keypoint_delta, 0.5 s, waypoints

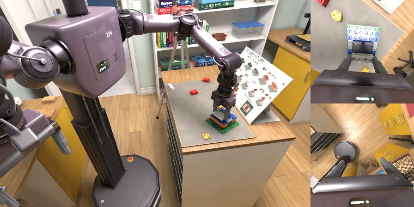R -252 310 193, 0 100 0, -44 0 -90, 110. L 291 641 696, 0 100 0, 52 0 -85, 63. Base. Camera 1557, -5 62 78, 100 8 0

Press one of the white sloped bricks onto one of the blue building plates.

R500499501500501500500501500 L500509503492500510506500486 B500500500
